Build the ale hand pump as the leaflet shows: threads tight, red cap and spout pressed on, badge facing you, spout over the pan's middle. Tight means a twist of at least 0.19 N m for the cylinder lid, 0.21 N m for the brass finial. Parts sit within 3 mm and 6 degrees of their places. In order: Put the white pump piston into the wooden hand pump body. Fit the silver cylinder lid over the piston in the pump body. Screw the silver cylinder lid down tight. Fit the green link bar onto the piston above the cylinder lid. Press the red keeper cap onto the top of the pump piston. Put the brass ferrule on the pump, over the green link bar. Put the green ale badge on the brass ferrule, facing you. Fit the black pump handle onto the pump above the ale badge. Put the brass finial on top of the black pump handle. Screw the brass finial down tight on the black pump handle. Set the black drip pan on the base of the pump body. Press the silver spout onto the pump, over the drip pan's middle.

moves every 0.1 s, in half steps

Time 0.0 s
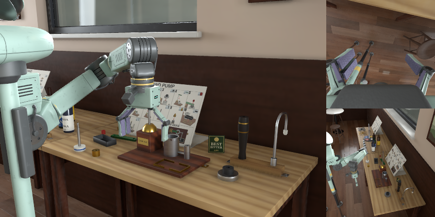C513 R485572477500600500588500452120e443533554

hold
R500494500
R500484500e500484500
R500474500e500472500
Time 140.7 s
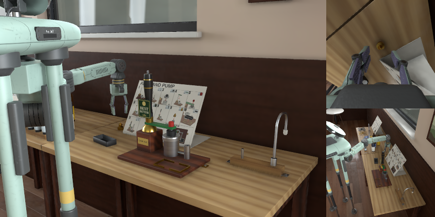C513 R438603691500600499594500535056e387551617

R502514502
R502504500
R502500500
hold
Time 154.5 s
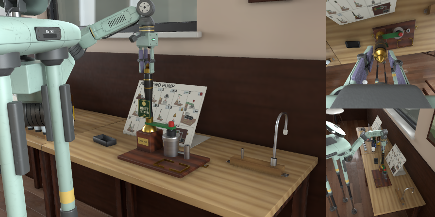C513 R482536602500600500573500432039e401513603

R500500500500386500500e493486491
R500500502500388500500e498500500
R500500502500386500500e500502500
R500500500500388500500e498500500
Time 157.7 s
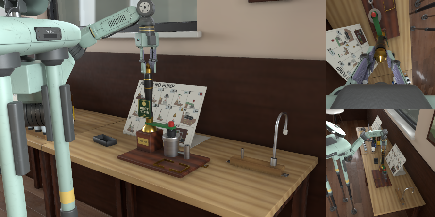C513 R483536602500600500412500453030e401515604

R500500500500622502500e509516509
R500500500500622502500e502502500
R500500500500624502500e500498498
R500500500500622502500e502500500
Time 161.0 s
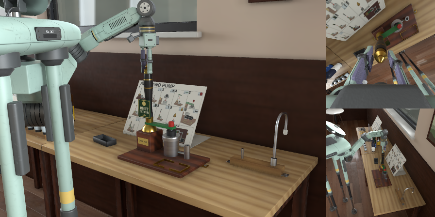C513 R483537602500600500533500406039e403518605

R498500498498468500500
R498500498498420500500
R498500498500388500500
R500500500500376500500
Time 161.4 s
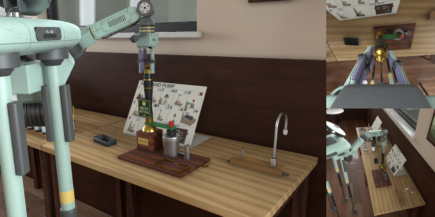C513 R482537602500600500581500441039e401514603

R500500500500376500500e487472483
R500500500500378500500e495488492
R500500500500376500500e498498498
R500500500500378500500e500500500
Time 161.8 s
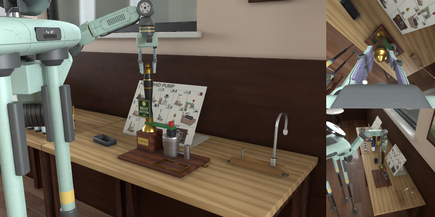C513 R483537602500600500597500526039e399510601

R500500500500380500500e500500500
R500500500500378500500e500500500
R500500500500378500500e500500502
R500500500500376500500e500500502
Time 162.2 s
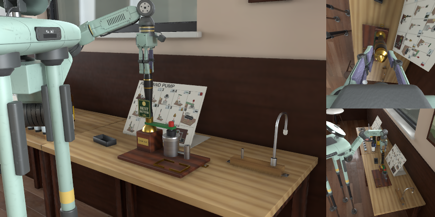C513 R483537602500600500540500592039e399510601

R500500500500378500500e500502500
R500500500500376500500e500502500
R500500500500376500500e500500500
R500500500500378500500e500500500
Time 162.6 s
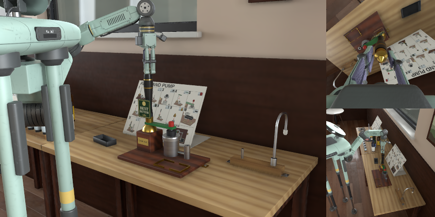C513 R483537602500600500452500588039e399510601

R500500500500378500500e500500500
R500500500500380500500e502500500
R500500500500376500500e502500500
R500500500500378500500e502500500
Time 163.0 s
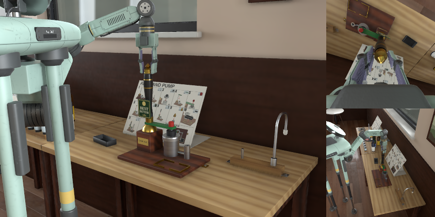C513 R483537602500600500402500517039e399510601

R500500500500378500500e500500500
R500500500500380500500e500500500
R500500500500378500500e500500500
R500500500500380500482e500500500
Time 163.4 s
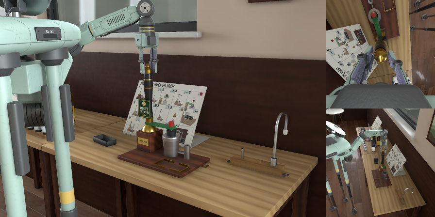C513 R483537602500600500425500434039e399510601

R500500500500410500500e500500500
R500500500500458500500
R500500500500488500500
hold
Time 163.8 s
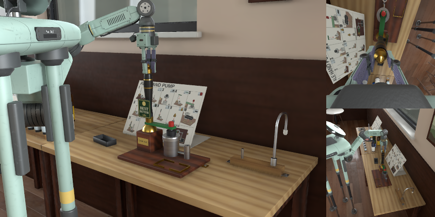C513 R483537602500600500447500415030e399510601

hold
hold
R498500500500532500500
R498500500500580500500
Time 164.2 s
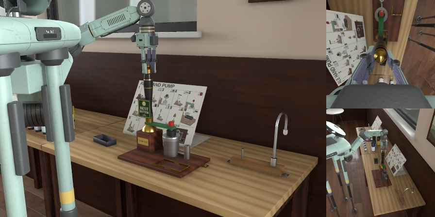C513 R483537602500600500434500425030e399511601

R500500500500612500500e520540524
R500500500500622500500
R500500500500620500500e509518511
R500500500500624500500e502502502
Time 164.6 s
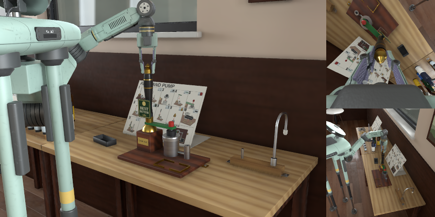C513 R482537602500600500400500502030e403517605

R500500500500622500500e500500500
R500500500500624500500e500500500
R502500500500620500500e500500500
R502500498500622500500e500500500
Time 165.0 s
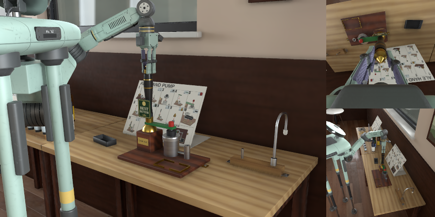C513 R482537602500600500440500580030e402517605

R502500498500624500500e500500500
R502500498500622500500e500500500
R502500498500620500500e500502500
R502500498500622500500e500502500
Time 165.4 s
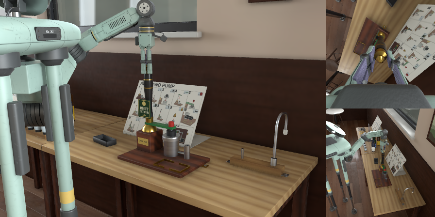C513 R482537603500600501525499597030e402517605

R502500496500622500500e500502500
R502500496498622500500e500500500
R500500496498626500500e500500500
R500500496500624500500e500500500
